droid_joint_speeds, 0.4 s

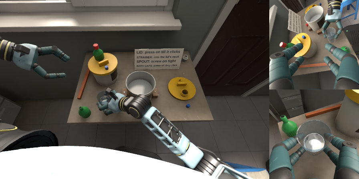R joints 12 2 -58 103 26 -54 74, 339 211 53, 21 79 -58, 97 -26 0, 42, tips 19 -29 130, 19 29 131, -19 30 131, -19 -29 131. L joints 17 130 -46 118 1 53 130, 368 354 233, 32 -68 -66, -91 -4 -41, 50, tips 19 33 131, 19 -33 131, -19 -33 131, -19 33 131. Torso joints 604. Base. Camera 119 17 579, 51 11 -85, 21 -98 0

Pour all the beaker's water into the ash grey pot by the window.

[0.03, -0.02, 0.04, 0.18, 0.00, -0.19, 0.07, 0.75, 0.000, 0.000, 0.000, 0.000, 0.000, 0.000, 0.000, 0.000, 0.000, 0.000, 0.000, 0.000, 0.00, 0.00, 0.00, 0.00, 0.00, 0.00, 0.00, 0.56, 0.000, 0.000, 0.000, 0.000, 0.000, 0.000, 0.000, 0.000, 0.000, 0.000, 0.000, 0.000, 0.000, 0.000, 0.000, 0.000]
